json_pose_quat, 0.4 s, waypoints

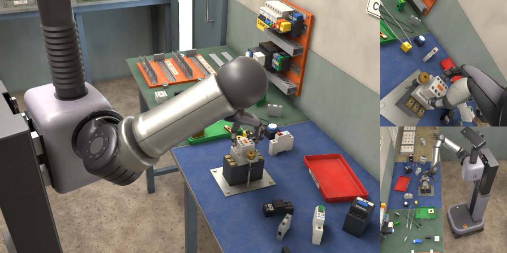R 483 -79 136, 0 0 -100, 97 -25 0, 53, tips 13 7 105, 20 72 106, 5 72 105, -8 34 56. Base. Camera -148 -757 792, 46 70 -55, 83 -55 0
{"arm": {"position": [0.483, -0.079, 0.136], "rotation": [0.000, 0.792, 0.611, 0.000], "gripper": 0.053, "thumb": [0.013, 0.007, 0.105], "index": [0.020, 0.072, 0.106], "middle": [0.005, 0.072, 0.105], "ring": [-0.008, 0.034, 0.056]}, "base": [0.000, 0.000, 0.000]}

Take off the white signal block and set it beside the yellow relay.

{"arm": {"position": [0.481, -0.079, 0.130], "rotation": [-0.003, 0.789, 0.614, -0.001], "ring": [-0.008, 0.033, 0.055]}}
